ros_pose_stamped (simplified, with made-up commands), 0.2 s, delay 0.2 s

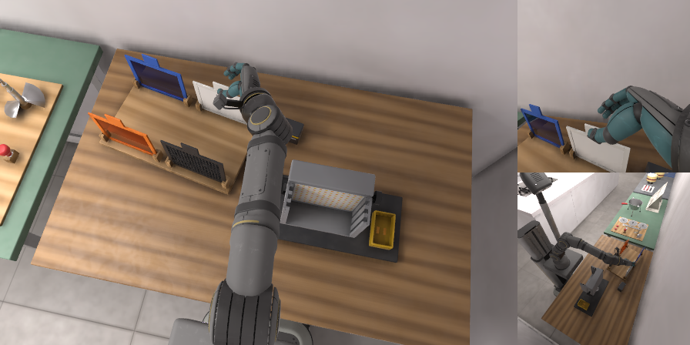R 660 167 206, 21 71 -68, 98 -19 10, 30, tips 13 17 105, 18 59 105, 4 59 105. Base. Camera 207 1 923, 35 7 -94, 20 -98 0
pose: {position: {x: 0.6599, y: 0.1673, z: 0.2064}, orientation: {x: -0.693, y: -0.599, z: -0.338, w: 0.218}}
gripper: {position: 0.0302}
thumb: {thumb_x: 0.0128, thumb_y: 0.0166, thumb_z: 0.1047}
index: {index_x: 0.0175, index_y: 0.0593, index_z: 0.1054}
middle: {middle_x: 0.0036, middle_y: 0.0594, middle_z: 0.1053}
base: {forward: 0.0000, left: 0.0000, turn_left: 0.000}

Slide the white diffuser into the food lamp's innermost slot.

pose: {position: {x: 0.6761, y: 0.1825, z: 0.1986}, orientation: {x: -0.697, y: -0.602, z: -0.323, w: 0.218}}
gripper: {position: 0.0164}
thumb: {thumb_x: 0.0128, thumb_y: 0.0214, thumb_z: 0.1046}
index: {index_x: 0.0175, index_y: 0.0582, index_z: 0.1053}
middle: {middle_x: 0.0026, middle_y: 0.0577, middle_z: 0.1053}
